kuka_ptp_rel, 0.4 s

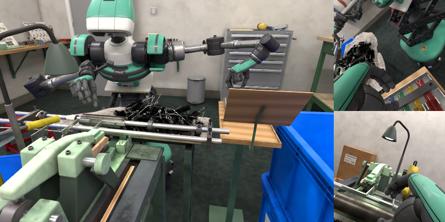R joints 83 33 -65 126 2 -75 86, 612 27 815, 55 39 -74, 82 -8 57, 47, tips 15 16 124, 24 77 125, 7 79 125, -10 41 63, -21 40 57. L joints 90 105 -60 73 128 -115 -115, 341 593 804, 1 0 -100, 8 100 0, 23, tips 15 -28 124, 23 -66 125, 7 -66 125, -10 -41 58, -22 -41 53. Torso joints 45. Base. Camera 1318 376 1092, -92 -10 -39, -10 99 -1

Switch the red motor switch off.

R: PTP_REL {A1 4.47, A2 -1.86, A3 5.33, A4 1.82, A5 11.52, A6 -6.12, A7 -2.07}
R: GRIP(47.6)
R: SET_ring({ring_x 0.1, ring_y -0.5, ring_z 2.6})
R: SET_little({little_x -0.2, little_y 0.1, little_z 0.9})
L: PTP_REL {A1 -25.27, A2 5.41, A3 19.31, A4 -2.89, A5 9.16, A6 0.08, A7 -2.76}
L: GRIP(24.6)
L: SET_ring({ring_x 0.1, ring_y -0.2, ring_z 2.8})
L: SET_little({little_x 0.8, little_y 2.1, little_z 4.0})
SET_torso({t1 -1.1})
